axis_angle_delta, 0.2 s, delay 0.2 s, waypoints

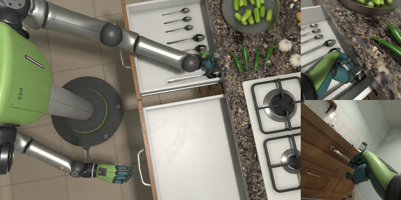R 394 -312 16, 77 -4 -64, 63 -4 77, 19, tips 15 30 124, 21 64 125, 4 64 125, -12 65 122, -28 67 109. L 768 169 43, 58 -33 -75, -5 -93 37, 19, tips 15 -30 125, 24 -64 125, 6 -64 125, -10 -40 66, -21 -39 59. Camera 492 -144 1196, -1 13 -99, 100 4 0

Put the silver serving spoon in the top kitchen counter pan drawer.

right position: 0.0 0.0 0.1; rotation: 0.91 0.29 0.30 0.3; gripper: 2.0; thumb: 0.0 0.0 0.0; index: 0.0 0.0 0.0; middle: 0.0 0.0 0.0; ring: 0.0 0.0 0.0
left position: 0.2 0.4 -0.9; rotation: 0.74 -0.16 0.65 0.2; gripper: 1.9; thumb: 0.0 0.0 0.0; index: 0.0 0.0 0.0; middle: 0.0 0.0 0.0; ring: 0.0 0.0 0.0; little: 0.0 0.0 -0.1
